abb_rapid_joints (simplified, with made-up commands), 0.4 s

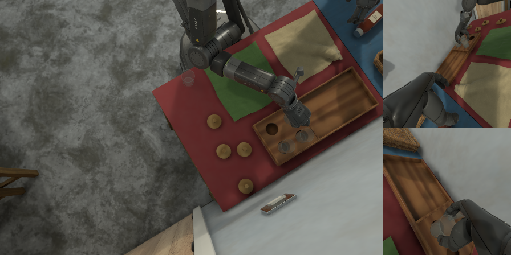R joints 22 18 -16 93 22 -72 2, 527 -198 857, 0 0 -100, 97 26 0, 43, tips 15 18 124, 24 75 125, 6 76 125, -10 42 56, -22 42 51. L joints 22 48 -25 130 52 -79 12, 375 184 977, 0 0 -100, -79 61 0, 68, tips 15 -6 124, 24 -88 125, 6 -88 125, -10 -40 67, -21 -39 60. Torso joints 372. Base. Camera 454 -646 2057, -12 11 -99, 66 75 0
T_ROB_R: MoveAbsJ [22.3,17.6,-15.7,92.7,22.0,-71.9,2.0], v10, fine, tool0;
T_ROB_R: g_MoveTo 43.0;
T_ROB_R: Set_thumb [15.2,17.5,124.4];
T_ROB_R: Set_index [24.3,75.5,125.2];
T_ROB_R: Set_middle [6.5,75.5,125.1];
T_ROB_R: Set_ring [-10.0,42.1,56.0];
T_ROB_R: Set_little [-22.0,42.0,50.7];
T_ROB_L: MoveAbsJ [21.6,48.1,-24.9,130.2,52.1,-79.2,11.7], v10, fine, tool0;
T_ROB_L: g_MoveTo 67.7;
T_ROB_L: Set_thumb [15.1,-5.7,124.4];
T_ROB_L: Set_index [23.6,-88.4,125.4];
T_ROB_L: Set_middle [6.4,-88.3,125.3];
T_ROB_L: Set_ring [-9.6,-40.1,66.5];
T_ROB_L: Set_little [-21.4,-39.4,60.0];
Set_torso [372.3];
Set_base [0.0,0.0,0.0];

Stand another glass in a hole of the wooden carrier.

T_ROB_R: MoveAbsJ [22.4,17.6,-15.7,92.7,22.1,-72.1,2.0], v10, fine, tool0;
T_ROB_R: g_MoveTo 56.8;
T_ROB_R: Set_thumb [15.0,10.4,124.5];
T_ROB_R: Set_index [24.6,82.5,125.3];
T_ROB_R: Set_middle [6.5,82.5,125.3];
T_ROB_R: Set_ring [-9.8,40.7,58.1];
T_ROB_R: Set_little [-21.5,41.5,50.9];
T_ROB_L: g_MoveTo 68.1;
T_ROB_L: Set_thumb [15.3,-5.4,124.4];
T_ROB_L: Set_index [24.0,-88.7,125.4];
T_ROB_L: Set_middle [6.1,-88.0,125.3];
T_ROB_L: Set_ring [-9.8,-40.2,66.2];
T_ROB_L: Set_little [-21.2,-39.4,60.1];
Set_base [0.1,0.0,0.0];
